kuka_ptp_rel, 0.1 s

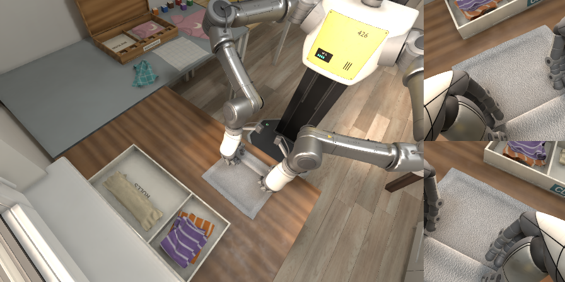R joints 85 45 -97 98 82 -51 81, 654 -73 40, -44 23 -87, 89 0 -45, 18, tips 16 34 135, 25 67 135, 7 68 135, -11 68 131. L joints 69 41 -74 97 71 -70 78, 653 56 40, -44 -22 -87, -89 -1 45, 17, tips 16 -34 134, 25 -67 135, 7 -67 135, -11 -68 132. Torso joints 680. Base. Camera 1078 76 774, -46 -32 -83, -64 77 6

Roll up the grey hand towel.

R: PTP_REL {A1 0.16, A2 0.33, A3 -0.09, A4 0.76, A5 -0.91, A6 0.10, A7 0.83}
R: GRIP(22.0)
R: SET_thumb({thumb_x -0.3, thumb_y -1.6, thumb_z 0.0})
R: SET_index({index_x 0.0, index_y 1.5, index_z 0.0})
L: PTP_REL {A1 0.01, A2 0.28, A3 0.14, A4 0.53, A5 -0.12, A6 -0.02, A7 0.27}
L: GRIP(21.2)
L: SET_thumb({thumb_x -0.3, thumb_y 1.6, thumb_z 0.0})
L: SET_middle({middle_x 0.0, middle_y -1.7, middle_z 0.0})
